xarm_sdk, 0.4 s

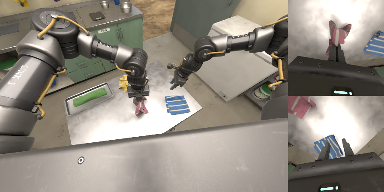R 490 -237 986, 9 21 -97, 96 -27 3, 39. L 407 -6 987, 0 0 -100, 0 -100 0, 3. Base. Head -7 60. Camera 116 3 1536, 49 -7 -87, -12 -99 1
right.set_servo_cartesian([489.8, -236.9, 985.5, 178.4, -13.1, 74.9])
right.set_gripper_position(302)
left.set_servo_cartesian([407.0, -6.5, 987.1, 180.0, 0.3, 0.3])
left.set_gripper_position(27)
base.move(0.0, 0.0, 0.0)
head.move(-7.0, 60.2)

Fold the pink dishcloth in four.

right.set_servo_cartesian([489.5, -237.0, 985.7, 178.4, -13.1, 74.9])
left.set_servo_cartesian([376.8, -20.2, 1001.9, 180.0, 0.3, 0.2])
left.set_gripper_position(38)
base.move(-0.2, 0.1, 0.0)
